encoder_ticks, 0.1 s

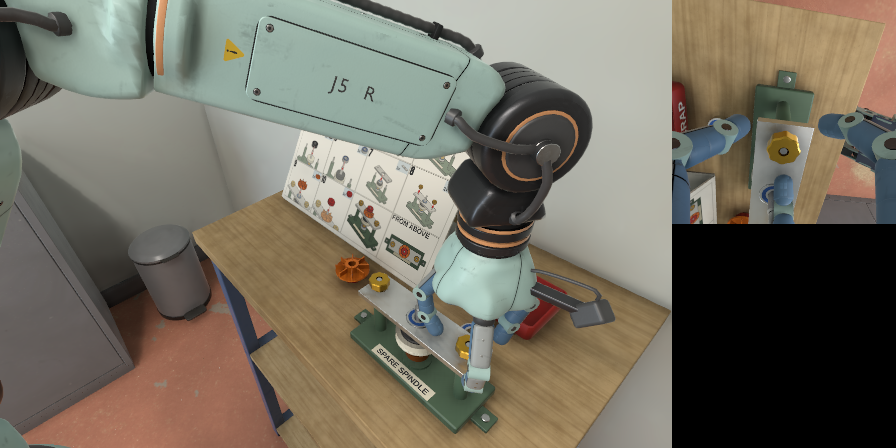R joints 32 20 83 6 68 168, 441 -270 113, -1 0 -100, -93 37 1, 64, tips 0 -40 147, 35 20 147, -35 20 147. Torso joints 173. Base. Camera 183 -404 486, 47 65 -59, 77 -63 -9
2412,2281,2994,2118,2820,3961,64,0,-40,147,35,20,147,-35,20,147,173,0,0,2048

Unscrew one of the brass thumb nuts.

2411,2281,2994,2117,2820,3960,39,0,-27,147,24,14,147,-24,14,147,173,0,0,2048
